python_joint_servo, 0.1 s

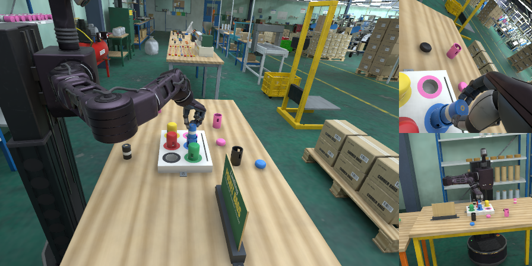R joints 96 69 -91 129 71 -63 39, 447 -185 981, 1 -3 -100, 91 42 0, 23, tips 14 19 104, 20 55 105, 6 56 105, -9 35 47, -18 35 43. Torso joints 622. Base. Camera 254 -876 1343, 27 83 -48, 96 -27 7
arm.servo_j([1.679, 1.207, -1.590, 2.245, 1.239, -1.107, 0.681])
arm.gripper.move(0.023)
arm.move_thumb(0.014, 0.019, 0.104)
arm.move_index(0.020, 0.055, 0.105)
arm.move_middle(0.006, 0.056, 0.105)
arm.move_ring(-0.009, 0.035, 0.047)
arm.move_little(-0.018, 0.035, 0.043)
torso.move(0.622)
base.move(0.000, 0.000, 0.000)

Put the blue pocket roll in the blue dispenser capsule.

arm.servo_j([1.619, 1.206, -1.613, 2.247, 1.159, -1.067, 0.704])
arm.gripper.move(0.009)
arm.move_thumb(0.015, 0.034, 0.101)
arm.move_index(0.019, 0.048, 0.103)
arm.move_middle(0.005, 0.049, 0.103)
arm.move_ring(-0.009, 0.036, 0.046)
